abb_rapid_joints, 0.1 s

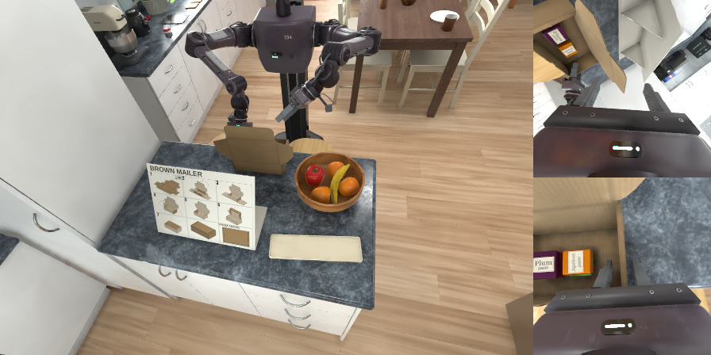R joints 111 29 -122 97 -52 -18 -25, 631 -124 950, 59 0 -81, 1 -100 0, 35. L joints 109 38 -89 64 -55 32 26, 704 119 1212, 42 -70 -58, 78 -5 62, 79. Torso joints 706. Base. Camera 1468 332 1885, -57 -24 -79, -23 96 -13
T_ROB_R: MoveAbsJ [110.9,28.7,-121.6,96.9,-52.3,-17.6,-24.6], vmax, fine, tool0;
T_ROB_R: g_MoveTo 34.7;
T_ROB_L: MoveAbsJ [109.1,38.0,-88.9,64.5,-54.8,32.0,26.3], vmax, fine, tool0;
T_ROB_L: g_MoveTo 79.4;
Set_torso [706.3];
Set_base [0.0,0.0,0.0];

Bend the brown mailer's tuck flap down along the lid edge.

T_ROB_R: MoveAbsJ [110.8,28.3,-122.3,96.2,-51.3,-17.6,-24.9], vmax, fine, tool0;
T_ROB_R: g_MoveTo 0.1;
T_ROB_L: MoveAbsJ [105.8,34.1,-87.3,62.1,-51.3,29.2,29.9], vmax, fine, tool0;
Set_base [0.1,0.0,0.0];
